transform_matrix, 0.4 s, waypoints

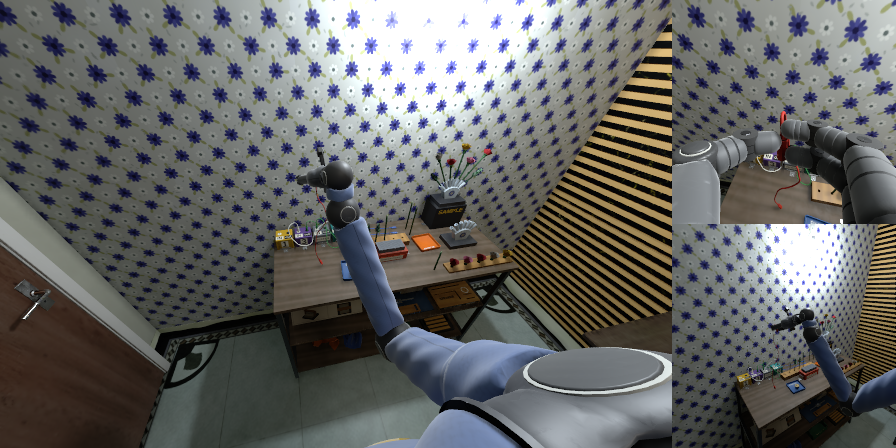R 860 -220 527, 90 -1 -44, -1 -100 0, 1, tips 0 -15 159, 15 6 161, -15 12 160. Base. Head -20 38. Camera 138 -34 899, 74 -27 -62, -34 -94 0
matrix: 0.437 -0.012 0.899 0.860 -0.007 -1.000 -0.010 -0.220 0.899 -0.002 -0.437 0.527; gripper: 0.001; thumb: 0.000 -0.015 0.159; index: 0.015 0.006 0.161; middle: -0.015 0.012 0.160
base: 0.000 0.000 0.000
head: -0.352 0.666

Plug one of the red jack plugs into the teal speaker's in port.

matrix: 0.433 -0.030 0.901 0.885 -0.011 -1.000 -0.028 -0.238 0.901 0.002 -0.433 0.420; gripper: 0.000; thumb: 0.000 0.009 0.142; index: 0.015 -0.013 0.148; middle: -0.015 -0.009 0.148
